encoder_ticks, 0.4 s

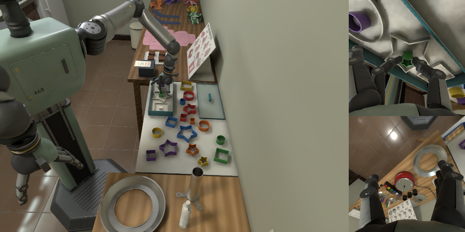R joints 145 38 -127 122 -70 36 76, 439 -205 356, 0 0 -100, 0 100 0, 126, tips 0 -75 145, 23 74 147, 0 74 147, -23 74 147. L joints 67 110 -102 106 -63 7 -112, 171 583 45, -13 -16 -98, 96 -28 -9, 19, tips 0 20 145, 23 -94 136, 0 -16 147, -23 -94 136. Torso joints 770. Base. Camera 860 -241 896, -41 58 -70, 79 61 5
3703,2482,608,3432,1254,2458,2913,126,0,-75,145,23,74,147,0,74,147,-23,74,147,2805,3296,884,3252,1330,2125,779,19,0,20,145,23,-94,136,0,-16,147,-23,-94,136,770,0,0,2048

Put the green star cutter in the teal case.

3703,2482,608,3432,1254,2458,2913,126,0,-75,145,23,74,147,0,74,147,-23,74,147,2804,3294,881,3251,1334,2125,780,20,0,21,145,23,-94,136,0,-18,147,-23,-94,136,770,0,0,2048
